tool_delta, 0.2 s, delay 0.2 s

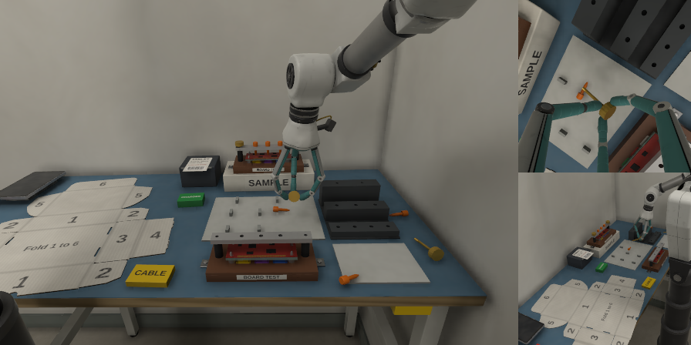R 73 345 635, -6 98 18, 0 18 -98, 21, tips 0 -12 197, 18 7 199, -18 7 198. Base. Camera 435, -2 41 91, 100 4 0

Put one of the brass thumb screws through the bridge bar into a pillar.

R443531448461497509485t500500501i490498497m510498498 B500500500
